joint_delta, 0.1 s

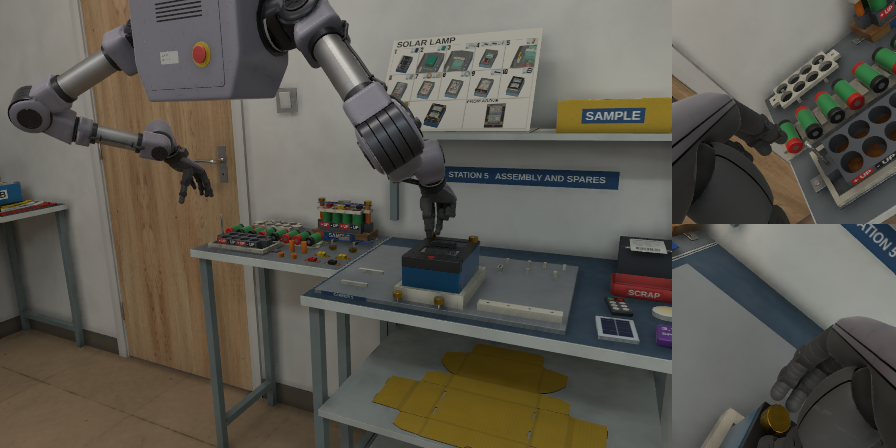R joints -38 41 123 17 -45 26, 319 -389 128, 0 1 -100, 100 5 0, 29, tips 15 25 124, 22 69 125, 5 69 126, -11 40 63, -27 38 57. L joints -53 51 136 0 -46 51, 275 360 178, 0 0 -100, -100 0 0, 96, tips 15 12 123, 26 -105 124, 5 -106 125, -16 -106 122, -40 -102 103. Torso joints 569. Base. Camera -875 -781 451, 85 47 -23, 48 -88 -3

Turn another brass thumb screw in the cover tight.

R500500500500500500499t500500500i500499500m500501500r500500503l500500503 Lt500500500 B500500500
